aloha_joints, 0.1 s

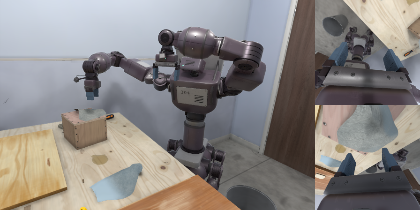R joints 63 116 -41 107 -69 84 -95, 547 -516 1070, -1 0 -100, -93 -37 1, 70. L joints 137 43 -72 96 -61 98 -93, 550 -55 1225, 0 0 -100, 0 -100 0, 94. Torso joints 147. Camera 1365 260 1349, -88 -38 -29, -41 91 3
[2.395, 0.743, -1.262, 1.669, -1.067, 1.714, -1.624, 1.00, 1.095, 2.016, -0.717, 1.866, -1.199, 1.465, -1.658, 0.74, 0.147]

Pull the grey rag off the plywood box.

[2.395, 0.743, -1.261, 1.670, -1.067, 1.715, -1.623, 1.00, 1.047, 1.973, -0.758, 1.823, -1.246, 1.395, -1.695, 0.74, 0.147]
